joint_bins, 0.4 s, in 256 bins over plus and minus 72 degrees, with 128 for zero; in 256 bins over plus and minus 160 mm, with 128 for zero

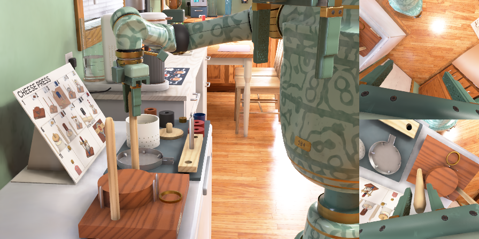R joints 77 41 -64 95 -151 132 171, 500 -237 1059, 0 0 -100, -15 99 0, 33. L joints 140 52 -115 92 161 -126 86, 450 325 1269, 0 0 -100, -9 100 0, 110. Torso joints 387. Base. Camera 809 796 1375, -37 -88 -31, -92 39 -1

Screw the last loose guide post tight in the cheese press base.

137 130 116 128 142 117 69 79 128 128 128 128 128 128 128 255 128 128 128 128
